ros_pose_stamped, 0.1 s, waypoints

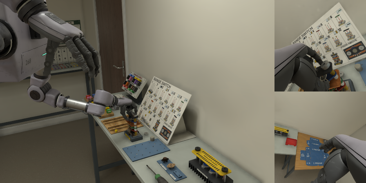R 325 -310 599, 0 0 -100, 100 0 0, 96, tips 15 -12 123, 26 105 124, 5 106 125, -16 106 122, -40 102 103. L 346 423 145, 23 25 -94, -63 -70 -34, 26, tips 15 -19 124, 23 -76 126, 5 -43 74, -11 -40 66, -27 -38 59. Base. Camera 553 -887 752, -12 94 -33, 99 11 -4
right_pose: {position: {x: 0.3252, y: -0.3098, z: 0.5986}, orientation: {x: -0.707, y: -0.707, z: 0.000, w: 0.000}}
right_gripper: {position: 0.0960}
right_thumb: {thumb_x: 0.0150, thumb_y: -0.0120, thumb_z: 0.1231}
right_index: {index_x: 0.0259, index_y: 0.1054, index_z: 0.1244}
right_middle: {middle_x: 0.0050, middle_y: 0.1063, middle_z: 0.1253}
right_ring: {ring_x: -0.0161, ring_y: 0.1062, ring_z: 0.1217}
right_little: {little_x: -0.0397, little_y: 0.1020, little_z: 0.1032}
left_pose: {position: {x: 0.3456, y: 0.4229, z: 0.1450}, orientation: {x: -0.919, y: 0.354, z: -0.063, w: 0.162}}
left_gripper: {position: 0.0260}
left_thumb: {thumb_x: 0.0151, thumb_y: -0.0186, thumb_z: 0.1241}
left_index: {index_x: 0.0231, index_y: -0.0760, index_z: 0.1256}
left_middle: {middle_x: 0.0050, middle_y: -0.0432, middle_z: 0.0737}
left_ring: {ring_x: -0.0113, ring_y: -0.0403, ring_z: 0.0662}
left_little: {little_x: -0.0271, little_y: -0.0380, little_z: 0.0592}
base: {forward: 0.0000, left: 0.0000, turn_left: 0.000}

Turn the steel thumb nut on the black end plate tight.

right_pose: {position: {x: 0.3248, y: -0.3105, z: 0.5993}, orientation: {x: -0.707, y: -0.707, z: 0.000, w: 0.000}}
left_pose: {position: {x: 0.3469, y: 0.4218, z: 0.1455}, orientation: {x: -0.920, y: 0.354, z: -0.060, w: 0.161}}
left_gripper: {position: 0.0281}
left_thumb: {thumb_x: 0.0149, thumb_y: -0.0179, thumb_z: 0.1241}
left_index: {index_x: 0.0235, index_y: -0.0808, index_z: 0.1259}
left_middle: {middle_x: 0.0050, middle_y: -0.0432, middle_z: 0.0738}
left_ring: {ring_x: -0.0114, ring_y: -0.0403, ring_z: 0.0663}
left_little: {little_x: -0.0274, little_y: -0.0380, little_z: 0.0593}
base: {forward: -0.0001, left: -0.0002, turn_left: 0.000}
